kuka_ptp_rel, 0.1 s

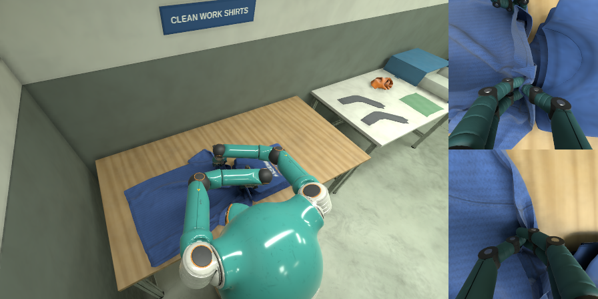R joints 73 33 -64 80 51 -87 149, 571 -124 27, 28 -17 -94, -2 -98 17, 0, tips 0 -3 145, 12 -3 143, -12 6 148. L joints 94 -1 -81 92 -124 101 17, 349 -154 87, 45 10 -89, -3 -99 -13, 0, tips 0 7 145, 12 -6 148, -12 -6 148. Torso joints 476. Base. Camera -116 265 1099, 55 -34 -76, -48 -88 4

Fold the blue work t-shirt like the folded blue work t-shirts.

; hold
